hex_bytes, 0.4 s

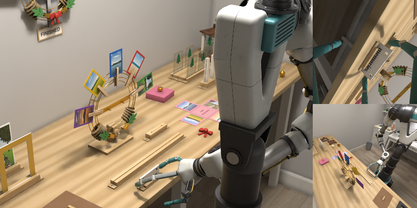R 17 933 1246, -63 64 44, -52 -77 38, 131, tips 0 -72 199, 63 36 200, -62 36 200. Base. Camera 938, 1 46 89, 100 -2 0

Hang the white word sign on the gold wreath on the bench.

8057FE7FD8008008005158008768007A27CC8018517D9800800800800
